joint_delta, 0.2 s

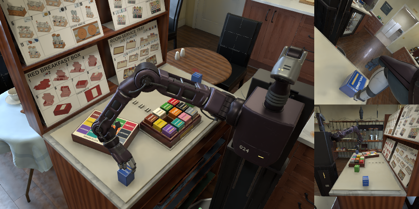R joints -46 132 -22 84 14 64 34, 359 -410 114, -1 0 -100, 1 100 0, 68, tips 12 -1 105, 20 80 106, 5 80 105, -8 34 56, -18 33 50. Torso joints 738. Base. Camera 836 63 994, -63 -44 -64, -59 81 3

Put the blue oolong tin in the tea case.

R493495505499500494496501t500499500i500500500m500500500r500500500l500500500 B500500500
